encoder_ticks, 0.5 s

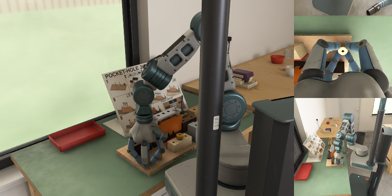R joints 21 -97 8 133 0 39 8, 282 212 20, 0 0 -100, 37 93 0, 25, tips 0 -22 156, 22 0 157, 0 21 157, -22 0 157. Torso joints 583. Base. Camera -545 454 609, 89 -27 -37, -31 -95 -4
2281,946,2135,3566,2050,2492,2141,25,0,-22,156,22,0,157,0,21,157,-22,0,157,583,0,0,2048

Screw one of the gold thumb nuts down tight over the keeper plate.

2280,983,1997,3504,2039,2690,1706,10,0,-14,153,7,0,151,0,8,151,-8,0,151,583,0,0,2048
